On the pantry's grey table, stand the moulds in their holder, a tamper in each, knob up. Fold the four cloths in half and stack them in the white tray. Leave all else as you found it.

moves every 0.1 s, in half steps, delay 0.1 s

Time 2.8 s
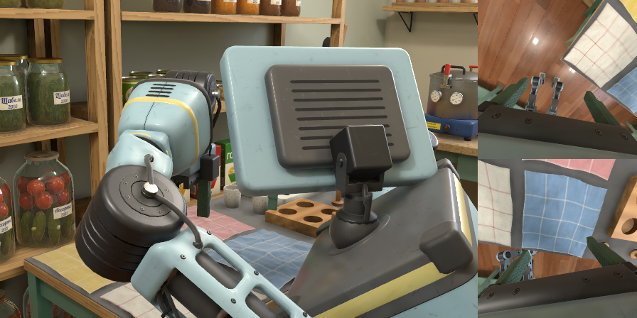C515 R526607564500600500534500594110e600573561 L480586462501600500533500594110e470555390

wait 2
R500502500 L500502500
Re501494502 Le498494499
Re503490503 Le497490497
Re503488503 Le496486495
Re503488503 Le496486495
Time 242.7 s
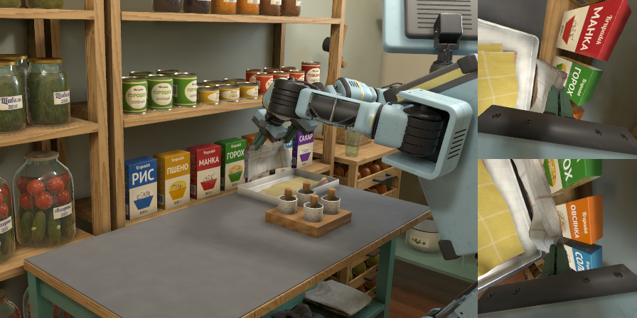C515 R546609742458582538439443555002e645568733 L517611707458582538439443555002e533552610

hold
hold
hold
hold
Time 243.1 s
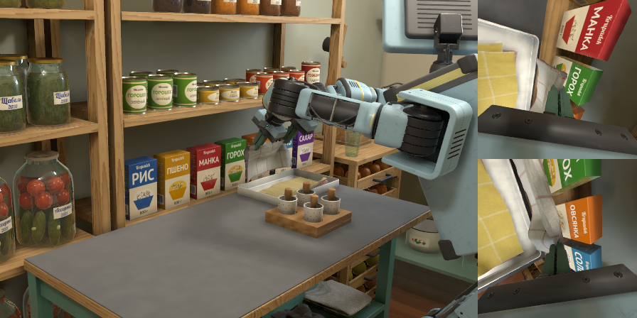C515 R546609742458582539439443555002e646568733 L517611707458582538439443555002e534552610

hold
hold
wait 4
R502504499 L500504500
R502508499 L500508500
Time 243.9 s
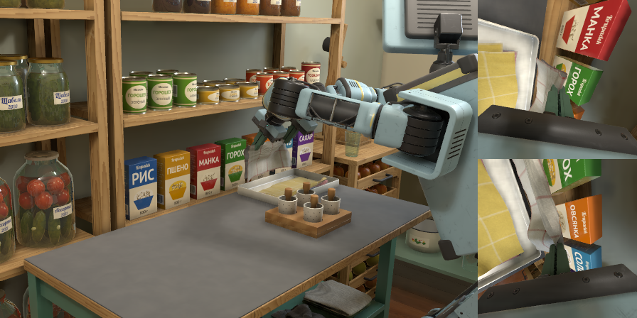C515 R547609742458582539439443555002e646568733 L517611707458582539439443555002e534553610

R500516500 L500516500
R500522500 L499522498
R501526498 L501524498
R503524497500500500500 L503524497
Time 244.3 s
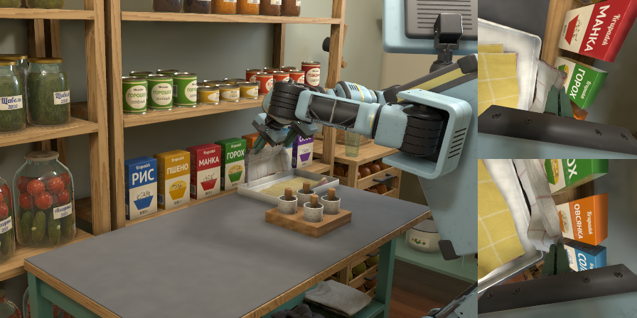C515 R547614742458582539439443555002e646570733 L517615707458582538439443555002e533555610

R508522493 L506524494
R512522490e510502505 L510522491
R514518490e510502505 L513516488
R517512486 L516514485
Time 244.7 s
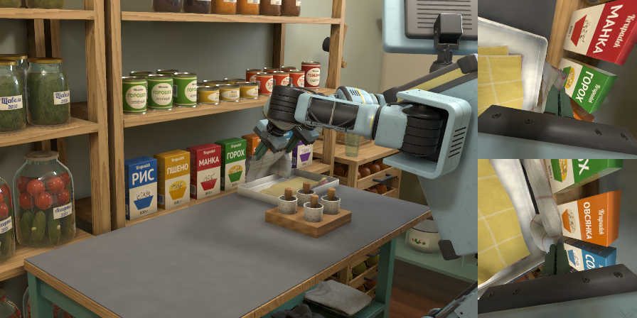C515 R549618740457582539439443555002e647572734 L519620705458582538439443555002e533557609

R520510483 L518512484
R519510481 L519510481
R521508481 L521506481
R521506481 L521506481
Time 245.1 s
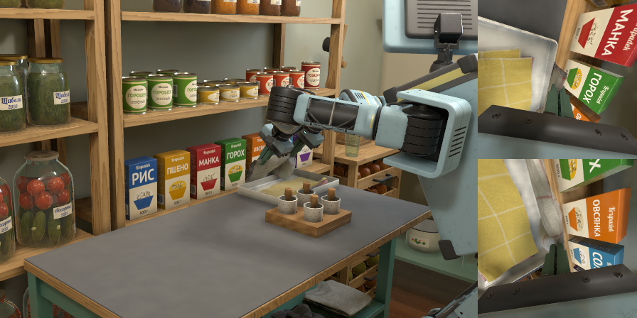C515 R553620736458582539439443555002e651573735 L523622701458582539439443555002e531557606

R523506480 L521506481
R523506480 L521504481e498488492
R522504483 L519504481e498488494
R518504484 L518504482e495500491
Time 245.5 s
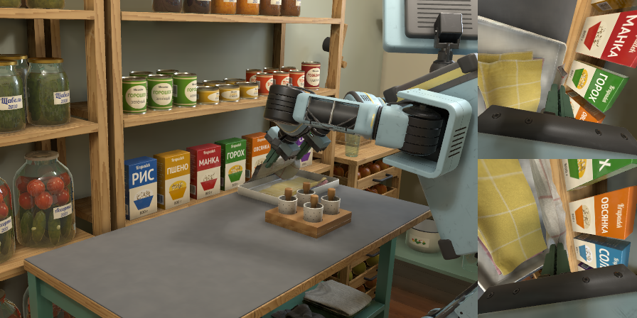C515 R558621732457582539439443555002e654574737 L528623697458582539439443555002e530555604

R513506488 L512506486e496504495
R506500494 L506502494
L504500499
hold
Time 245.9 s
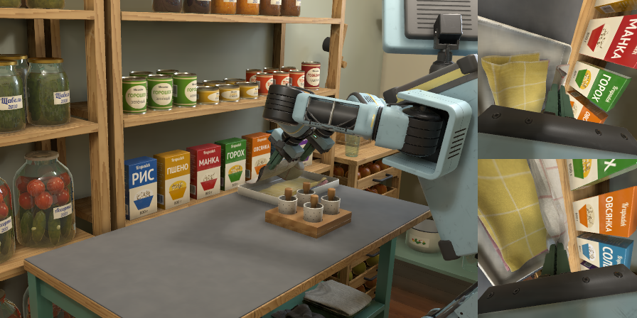C515 R560622730458582539439443555002e654575737 L530624695458582538439443555002e530556603

hold
hold
hold
hold
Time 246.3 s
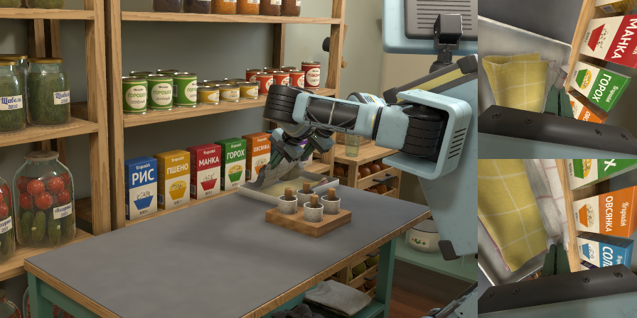C515 R560622730458582539439443555002e654575737 L530624695458582538439443555002e530555603

hold
R503502497 L503500497
R506502494 L506502494
R512504490 L510504491501500502500
R515504487501500502500 L512506486
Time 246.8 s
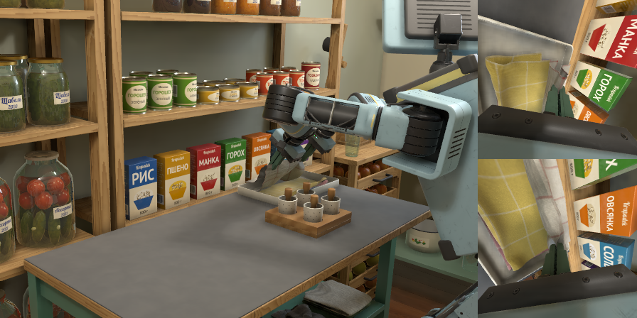C515 R561622729458582539439443555002e655575738 L531624694458582539439443555002e530556603

R518506484e512498505 L516508483501500502500
R518508484501500502500 L518508484
R519510486502500501500 L518512484502500501500
R518516484502500501500 L518514484503500503500
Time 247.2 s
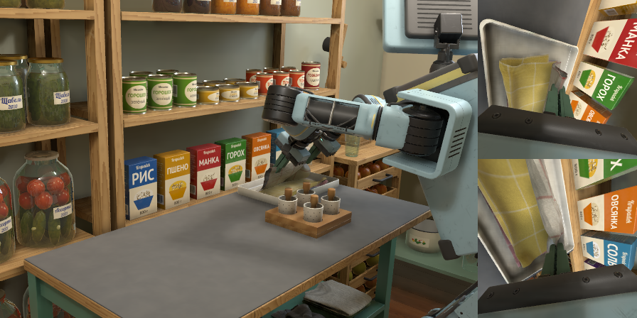C515 R565624725456581539440441554002e658576738 L535626690457581540440441554002e529556602

R516514485 L516514485
R517516486501500502500 L514516485501500502500
R515516487503500503500 L515516487502500501500
R513516488 L513516488
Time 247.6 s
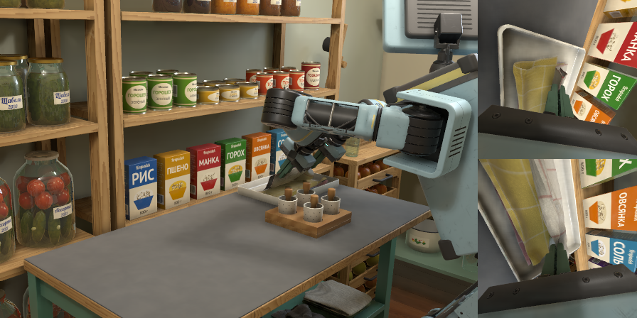C515 R569628722455579541441439553002e659578739 L539629687455580541441439553002e528558601

R514516490501500502500 L511516488501500502500
R512516490501500502500 L512516490501500504500
R510516491502500501500 L512516492
R510514491502500501500 L508516491501500502500
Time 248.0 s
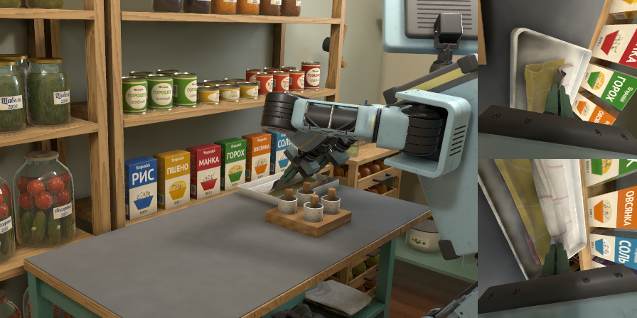C515 R571631720454578542442438552002e661581739 L542633685454578542442438553002e528561601

R510514491 L508516491502500501500
R508514493501500502500 L508516493
R508516493503500503500 L508516493501500502500
R508514493 L508514493
